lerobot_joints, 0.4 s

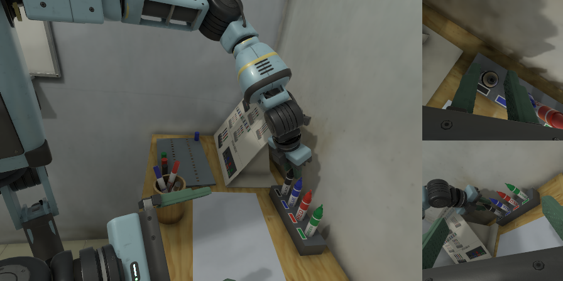R joints 61 -14 -73 58 121 -20 139, 420 332 244, 7 99 -10, 75 -12 -65, 110. L joints 19 92 -45 89 55 -51 -76, 294 733 129, 6 49 -87, 99 -13 -1, 29. Torso joints 491. Base. Camera 563 194 503, -68 55 -49, 58 81 11
{"right_j1.pos": 60.9, "right_j2.pos": -13.6, "right_j3.pos": -73.3, "right_j4.pos": 57.8, "right_j5.pos": 120.8, "right_j6.pos": -20.0, "right_j7.pos": 139.1, "right_grip.pos": 100, "left_j1.pos": 18.7, "left_j2.pos": 92.2, "left_j3.pos": -45.0, "left_j4.pos": 88.7, "left_j5.pos": 55.0, "left_j6.pos": -51.0, "left_j7.pos": -75.7, "left_grip.pos": 27, "t1.pos": 490.6, "forward.pos": 0.0, "left.pos": 0.0, "turn_left.pos": 0.0}

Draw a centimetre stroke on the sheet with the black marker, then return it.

{"right_j1.pos": 60.9, "right_j2.pos": -13.6, "right_j3.pos": -73.3, "right_j4.pos": 57.8, "right_j5.pos": 120.8, "right_j6.pos": -20.0, "right_j7.pos": 139.0, "right_grip.pos": 100, "left_j1.pos": 18.7, "left_j2.pos": 98.6, "left_j3.pos": -45.7, "left_j4.pos": 96.3, "left_j5.pos": 54.6, "left_j6.pos": -52.2, "left_j7.pos": -70.8, "left_grip.pos": 27, "t1.pos": 490.6, "forward.pos": 0.1, "left.pos": -0.2, "turn_left.pos": 0.0}
